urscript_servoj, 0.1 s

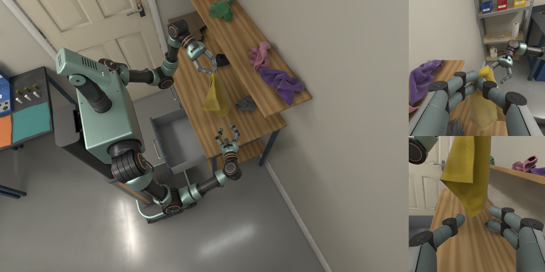R joints 8 18 100 94 -74 5, 517 -107 1088, 28 95 -15, 93 -23 27, 36, tips 0 -27 145, 12 26 147, -12 26 146. L joints 43 10 119 71 -103 57, 519 78 1330, 34 -83 -44, -93 -24 -26, 0, tips 0 6 145, 12 -6 146, -12 -7 146. Torso joints 807. Base. Camera 277 -608 2148, 10 43 -90, 93 -35 -6
servoj([0.1314, 0.3152, 1.7511, 1.6414, -1.2928, 0.0848]) # right
rq_move(182) # right
set_thumb([0.000, -0.027, 0.145]) # right
set_index([0.012, 0.026, 0.147]) # right
set_middle([-0.012, 0.026, 0.146]) # right
servoj([0.7494, 0.1827, 2.0686, 1.2356, -1.8060, 0.9938]) # left
rq_move(255) # left
set_thumb([0.000, 0.006, 0.145]) # left
set_index([0.012, -0.006, 0.146]) # left
set_middle([-0.012, -0.007, 0.146]) # left
set_torso([0.807])
set_base([0.000, 0.000, 0.0000])

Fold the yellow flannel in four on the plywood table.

servoj([0.2169, 0.2657, 1.6286, 1.6849, -1.4175, 0.1349]) # right
rq_move(181) # right
set_thumb([0.000, -0.028, 0.145]) # right
set_index([0.012, 0.027, 0.146]) # right
servoj([0.7492, 0.1831, 2.0699, 1.2369, -1.8055, 0.9942]) # left
set_thumb([0.000, -0.016, 0.132]) # left
set_index([0.012, 0.010, 0.138]) # left
set_middle([-0.012, 0.010, 0.138]) # left
